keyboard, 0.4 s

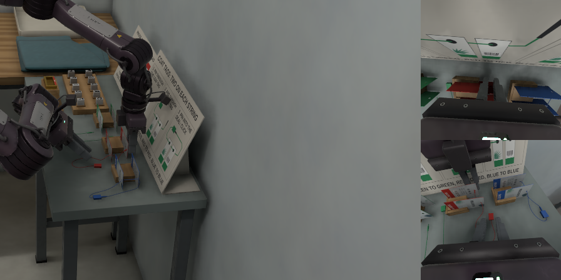R -215 1006 1617, 70 70 11, 16 0 -99, 21. L -99 1013 1682, 0 100 0, 30 0 -95, 11. Base. Camera 1050, 6 50 87, 99 -12 0

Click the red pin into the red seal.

L> x5
